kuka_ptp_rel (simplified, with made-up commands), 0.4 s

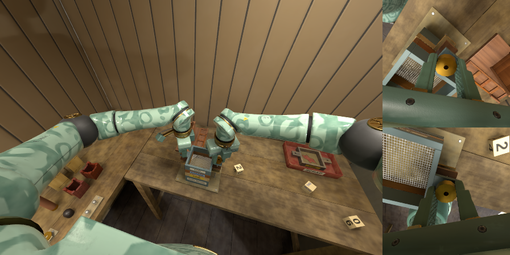R joints 86 6 -110 78 -114 81 21, 446 2 1022, 0 0 -100, 49 -87 0, 27. L joints 64 34 -78 95 -147 106 144, 447 156 1022, 0 0 -100, 89 46 0, 27. Torso joints 495. Base. Camera 104 23 1535, 68 19 -71, 28 -96 0

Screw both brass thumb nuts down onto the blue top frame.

R: PTP_REL {A1 -3.26, A2 0.93, A3 4.69, A4 -0.16, A5 -5.79, A6 4.37, A7 46.13}
R: GRIP(22.3)
L: PTP_REL {A1 6.28, A2 0.61, A3 -8.56, A4 -0.29, A5 8.22, A6 -7.28, A7 -43.11}
L: GRIP(22.4)
